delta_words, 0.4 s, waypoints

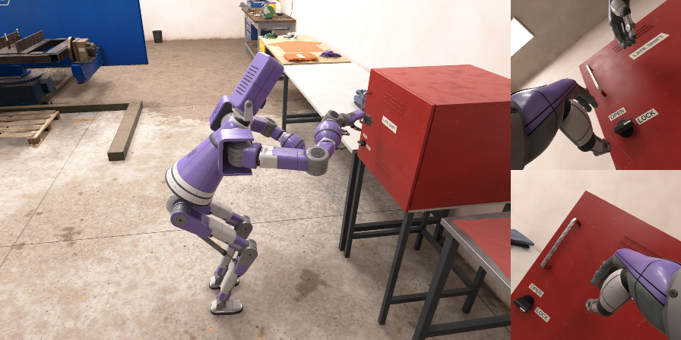R 523 695 1655, 61 73 30, 67 -68 31, 28, tips 15 25 124, 21 69 125, 4 68 125, -12 69 122. L 498 855 1823, 99 8 14, -7 100 -2, 66, tips 15 -6 124, 21 -87 126, 4 -87 125, -13 -88 122. Base. Camera 1742, 0 50 87, 100 0 0

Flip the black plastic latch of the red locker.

R left 23 down 10 near 31 tipaway 0 open 11t500495500i500504500m500505500r500504500 L left 25 down 1 away 5 tipaway 0 open 9t500505500i500495500m500496500r500496500 B500500500
